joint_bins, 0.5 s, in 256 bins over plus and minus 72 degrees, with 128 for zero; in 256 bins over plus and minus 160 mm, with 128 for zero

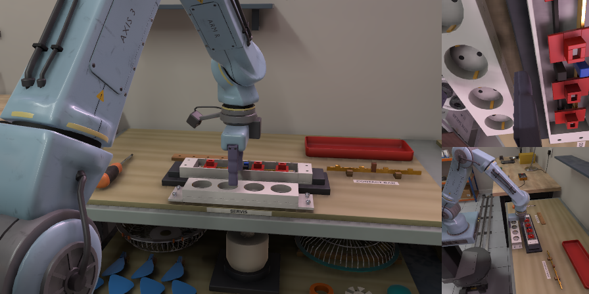R joints 15 31 -3 105 -12 51 58, 531 -144 69, 0 0 -100, 100 0 0, 67. Torso joints 430. Base. Camera -241 -236 367, 94 15 -32, 16 -99 -1

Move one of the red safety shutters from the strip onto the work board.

117 134 131 113 123 139 140 71 128 128 128 128
